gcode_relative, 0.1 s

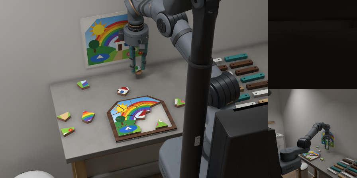R 687 108 840, 1 0 -100, 67 -75 1, 39. Base. Camera -728 488 1947, 74 -19 -64, -27 -96 -2

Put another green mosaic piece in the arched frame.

G91 G1 X-20.8 Y5.1 Z1.5 A0.2 B0.0 C4.9 S0.0
